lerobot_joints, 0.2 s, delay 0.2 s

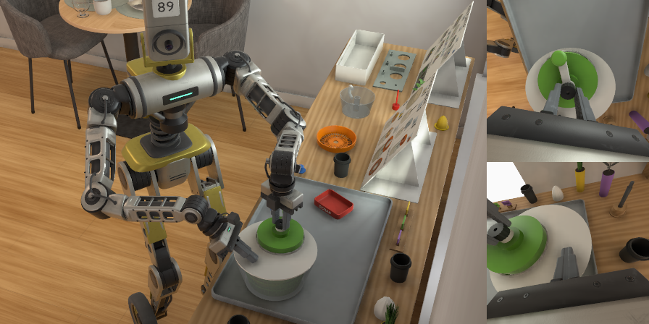R joints 57 26 -57 84 -122 53 0, 605 -37 140, 53 53 -66, 72 -70 1, 0. L joints 77 6 -55 55 -122 108 147, 566 76 186, 0 0 -100, 95 30 0, 27. Torso joints 419. Base. Camera 1713 -675 1461, -69 38 -61, 49 87 -1
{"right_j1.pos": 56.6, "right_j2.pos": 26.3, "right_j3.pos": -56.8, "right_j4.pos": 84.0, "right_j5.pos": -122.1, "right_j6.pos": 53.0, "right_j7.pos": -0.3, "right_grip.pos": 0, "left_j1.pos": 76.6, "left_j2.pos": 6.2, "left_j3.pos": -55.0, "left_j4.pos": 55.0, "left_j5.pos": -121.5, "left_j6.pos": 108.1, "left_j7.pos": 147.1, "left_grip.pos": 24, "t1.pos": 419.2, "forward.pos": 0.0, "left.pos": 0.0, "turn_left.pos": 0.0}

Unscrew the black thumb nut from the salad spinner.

{"right_j1.pos": 56.5, "right_j2.pos": 26.1, "right_j3.pos": -57.1, "right_j4.pos": 83.3, "right_j5.pos": -121.9, "right_j6.pos": 53.2, "right_j7.pos": -0.5, "right_grip.pos": 0, "left_j1.pos": 76.1, "left_j2.pos": 5.7, "left_j3.pos": -53.5, "left_j4.pos": 54.5, "left_j5.pos": -123.1, "left_j6.pos": 108.6, "left_j7.pos": 163.3, "left_grip.pos": 0, "t1.pos": 418.8, "forward.pos": -0.1, "left.pos": 0.0, "turn_left.pos": 0.0}
